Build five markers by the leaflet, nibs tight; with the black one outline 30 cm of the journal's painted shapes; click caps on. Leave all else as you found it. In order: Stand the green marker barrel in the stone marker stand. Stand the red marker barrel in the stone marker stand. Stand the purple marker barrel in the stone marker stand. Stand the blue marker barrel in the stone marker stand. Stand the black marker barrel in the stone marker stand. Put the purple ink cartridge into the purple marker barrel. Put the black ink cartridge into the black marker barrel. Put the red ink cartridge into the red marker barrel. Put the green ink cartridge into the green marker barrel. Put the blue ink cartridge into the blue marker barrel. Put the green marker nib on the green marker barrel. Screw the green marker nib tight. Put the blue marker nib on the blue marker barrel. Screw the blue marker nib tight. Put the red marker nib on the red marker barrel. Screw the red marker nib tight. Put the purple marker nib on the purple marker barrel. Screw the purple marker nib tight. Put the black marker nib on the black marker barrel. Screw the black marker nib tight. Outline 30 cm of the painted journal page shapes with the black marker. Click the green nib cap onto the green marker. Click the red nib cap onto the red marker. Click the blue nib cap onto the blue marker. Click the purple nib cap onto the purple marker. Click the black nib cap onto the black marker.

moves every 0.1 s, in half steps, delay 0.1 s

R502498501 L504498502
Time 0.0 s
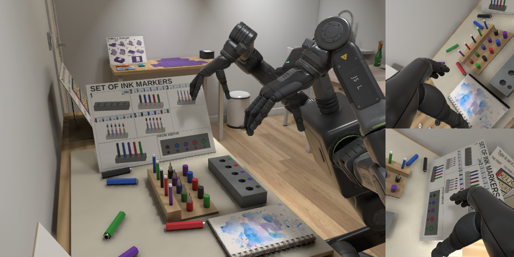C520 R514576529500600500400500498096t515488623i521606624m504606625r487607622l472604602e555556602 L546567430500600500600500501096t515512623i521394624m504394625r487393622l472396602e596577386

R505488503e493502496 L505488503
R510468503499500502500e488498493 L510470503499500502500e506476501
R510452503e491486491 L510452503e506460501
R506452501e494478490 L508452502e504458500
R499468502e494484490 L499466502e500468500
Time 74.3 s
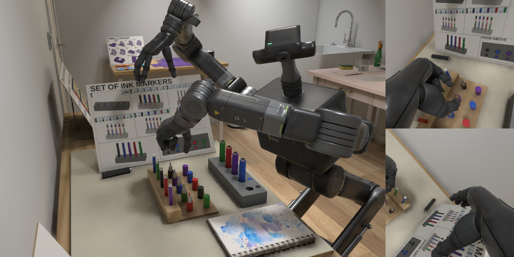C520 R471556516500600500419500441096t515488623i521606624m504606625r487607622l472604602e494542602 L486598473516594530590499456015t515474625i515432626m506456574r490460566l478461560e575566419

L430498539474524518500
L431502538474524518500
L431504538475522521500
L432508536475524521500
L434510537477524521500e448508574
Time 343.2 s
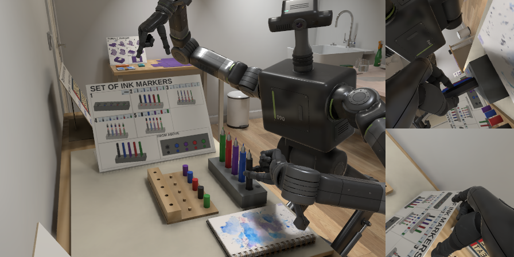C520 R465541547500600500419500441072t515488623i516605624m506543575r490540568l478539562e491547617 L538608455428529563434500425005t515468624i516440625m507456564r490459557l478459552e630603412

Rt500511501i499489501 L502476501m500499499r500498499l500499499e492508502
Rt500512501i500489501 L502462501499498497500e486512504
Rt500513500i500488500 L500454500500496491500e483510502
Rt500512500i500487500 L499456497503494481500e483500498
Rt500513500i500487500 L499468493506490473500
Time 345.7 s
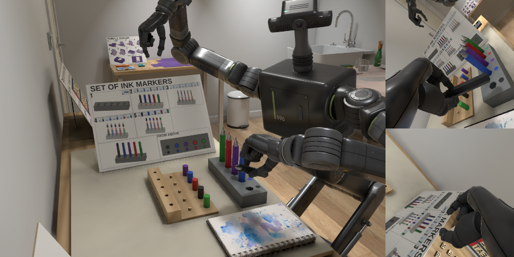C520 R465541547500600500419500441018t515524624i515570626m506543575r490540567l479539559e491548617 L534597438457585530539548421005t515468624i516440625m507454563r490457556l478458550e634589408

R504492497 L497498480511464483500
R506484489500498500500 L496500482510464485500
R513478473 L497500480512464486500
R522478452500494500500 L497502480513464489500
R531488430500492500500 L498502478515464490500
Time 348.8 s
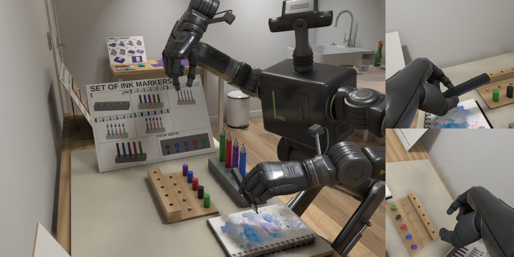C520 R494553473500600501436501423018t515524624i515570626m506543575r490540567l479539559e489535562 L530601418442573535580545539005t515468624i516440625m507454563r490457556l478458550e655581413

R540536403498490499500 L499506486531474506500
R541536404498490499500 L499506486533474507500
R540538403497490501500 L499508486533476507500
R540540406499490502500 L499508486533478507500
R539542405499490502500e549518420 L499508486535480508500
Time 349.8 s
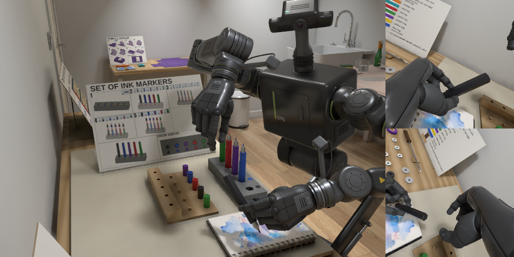C520 R514575423500600501451501413018t515524624i515570626m506543575r490540566l479539559e510542521 L528606409420542543552515584005t515468624i516440625m507454563r490457556l478458550e657587415

R516552459499494502500 L499514497527490506500
R508542482 L501516498517494502500
R505530496 L502518501509496500500
R501514503498500499500 L501510503
Lt502486496i502513496
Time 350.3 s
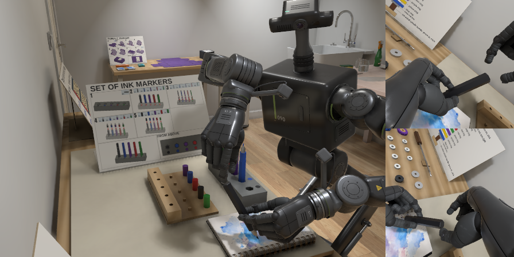C520 R518587413499600501455500411018t515524624i515570626m506543575r490540566l479539559e516550513 L528610408415530543546500589005t515468624i516440625m507454563r490457556l478458550e657591415

hold
hold
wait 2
L500496504
hold
hold
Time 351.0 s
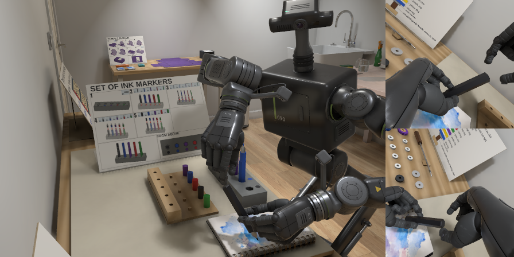C520 R518588413500600500455500411018t515524624i515570626m506543575r490540566l479539559e516550513 L528611408415530543545500589005t515467624i515440626m507454563r490457556l478458550e657591415

hold
R501510503
R501522503
R501528503
R500524504t500502501i499496500
R502520505t500507501i500491500
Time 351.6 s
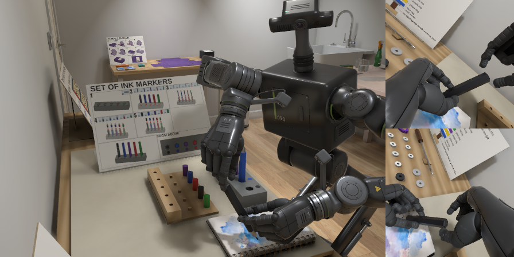C520 R518592413500600500455500411018t515524624i515570626m506543575r490540566l479539559e515552513 L528611408415530543545500589005t515467624i515440626m507454563r490457556l478458550e657591415

R501516503t500511500i500487500
R501510503t500503499i500496499m500500499
Rt501508498i501492498m500500498r500500499
Rt502512497i502488496m500500497r500500497l501501498
Rt502515496i503486496m500500497
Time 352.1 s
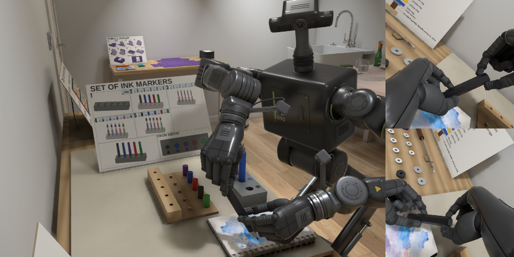C520 R518596413500600500455500411007t515531624i515561625m506543574r490540566l479539559e514554513 L528611408415530543545500589005t515467624i515440626m507454563r490457556l478458550e657591415

Rm500500497r500500497l501500497
Rt501514496i502486495m500500497r500500497l500500498
Rm500500497l500500498
Rm500500497r500500497l500500498
hold
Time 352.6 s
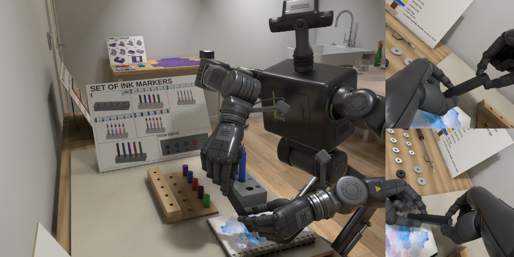C520 R518596413500600500455500411005t515532624i516560625m506544569r490540561l479539556e514554513 L528611408415530543545500589005t515468624i515440626m507454563r490457556l478458550e657591415

Rm500500497r500501497l500501498
hold
R498502504 L496500503
R495506504m500500497r500501498l500501498 L494504503
R495508504 L495508504
R498508504 L497508505
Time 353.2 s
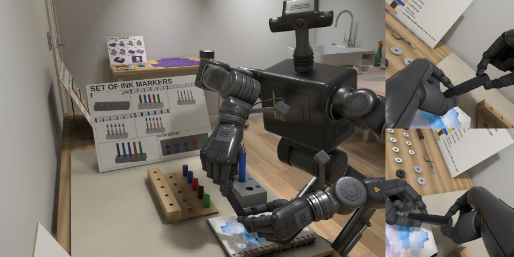C520 R518596413500600500455500411005t515532624i516560625m507544565r490541558l478541553e514554513 L527611408415530543545500589005t515467624i515440626m507454563r490457556l478458550e657592415

R500506504t502514495m500501499r499501499l500501499 L500506504
R500504504 L501504503
R501502503
R501500503
hold
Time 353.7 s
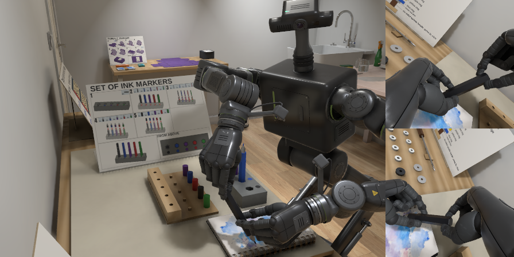C520 R517598413500600500455500411005t515532624i516560625m507545563r490542556l478542551e513555513 L527613408415530543545500589005t515467624i515440626m507454563r490457556l478458550e656594416

hold
hold
hold
R501500503
L501498503
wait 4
R505498503 L503498504
R510498503 L507498504
R515498501 L512498502
R516498500 L514498499
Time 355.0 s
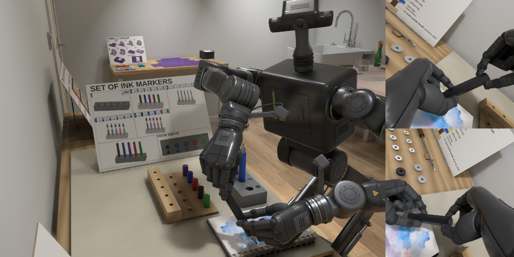C520 R518599413500600500455500411005t515532624i516560625m507545563r490542556l478542551e513555513 L527613408415530543545500589005t515467624i515440626m507454563r490457556l478458550e657593416

R515498501 L515498501
R514500508 L512498507
R513500514 L511498513
R511498517 L511498517
R515498515 L514498517
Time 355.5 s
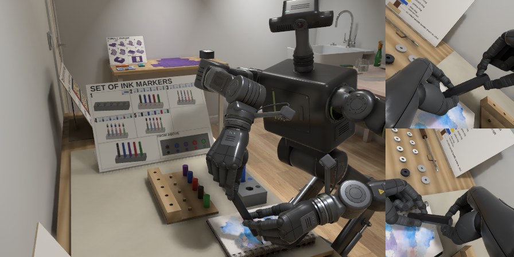C520 R521599414500600500455500411005t515532624i516560625m507545563r490542556l478542551e513554513 L531614409415530543545500589005t515467624i515440626m507454563r490457556l478458550e660592417

R517498511 L516498513
R518498508 L517498507
R519498506 L518498505
R519498506 L517498507
R518498510 L517498511
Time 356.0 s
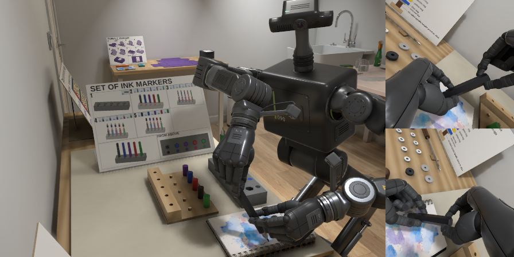C520 R525599416500600500455500411005t515532624i516560625m507545563r490542556l478542551e512553514 L535614411415530543545500589005t515467624i515440626m507454563r490457556l478458550e664590418

R516498513 L515498515
R513498514 L512498516
R515498510 L514498512
R517498507 L516498509e515502510
R520498504 L518498505e517502511
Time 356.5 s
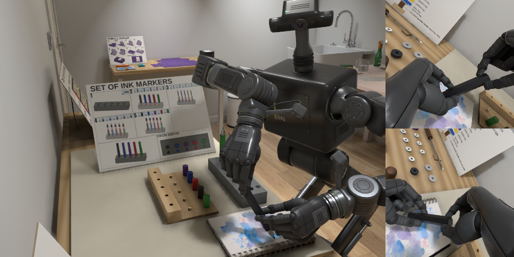C520 R529599418500600500455500411005t515532624i516560625m507545563r490542556l478542551e512552515 L539614413415530543545500589005t515467624i515439626m507454563r490457556l478458550e667588420

R520498504 L519498503e517500511
R520498504 L519498506e517498511
R519500506 L518498508e518500512
R515500510 L515498510e515502510
R511498513 L511498513e513502509
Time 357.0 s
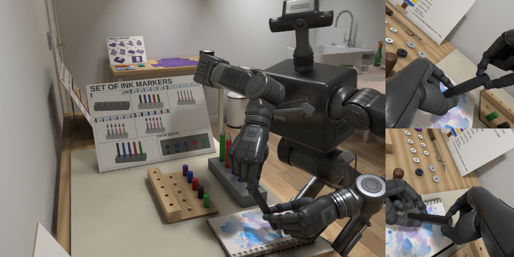C520 R533599419500600500455500411005t515532624i516560625m507545563r490542556l478542551e513551515 L543614414415530543545500589005t515467624i515439626m507454563r490457556l478458550e671587423

R506498515 L505498516e508506507
R502498517 L501498519e503506504
R495498518 L495498518
R490496515 L489498517
R489498512 L485498515
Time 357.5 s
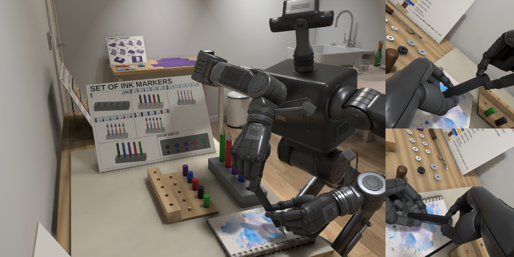C520 R535599422500600500455500411005t515532624i516560625m507545563r490542556l478542551e511550517 L544614417415530543545500589005t515467624i515439626m507454563r490457556l478458550e673588424

R491498513 L488498514
R497498514 L497498514
R506498515 L503498515t502488496i503515495
R510498515 L509498516
R513498514 L510498515
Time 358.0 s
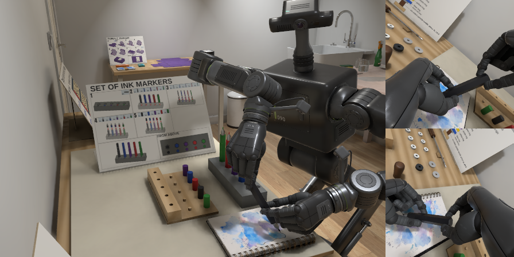C520 R533599425500600500455500411005t515532624i516560625m507545563r490542556l478542551e508549519 L543614420415530543545500589005t515467624i516439626m507454563r490457556l478458550e671590424

R509498512 L508498514
R505498512 L505498512
hold
L499498506
hold
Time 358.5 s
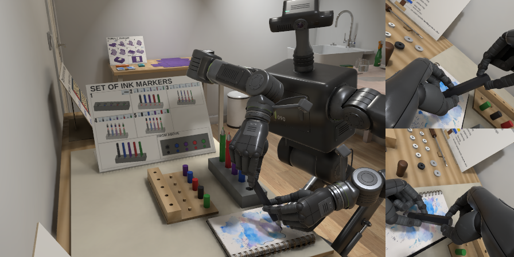C520 R535599427500600500455500411005t515532624i516560625m507545563r490542556l478542551e508548520 L544614422415530543545500589005t516467624i517439626m507454563r490457556l478458550e673590425

hold
R502498505 L501496507
R501498510 L500498512
R503498515 L502498517
R506498519 L503498520
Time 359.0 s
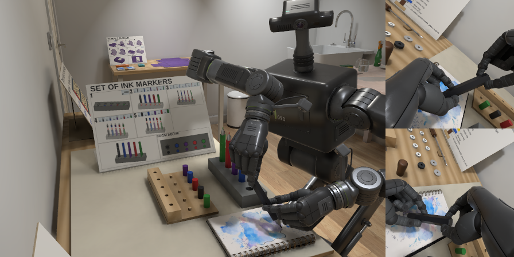C520 R535599428500600500455500411005t515532624i516560625m507545563r490542556l478542551e507548520 L544614423415530543545500589005t516467624i517439626m507454563r490457556l478458550e673591425

R505498521 L502498522
R503498520 L502498522
R498498520 L497498521
R496498520 L495498522
R494498519 L493496521
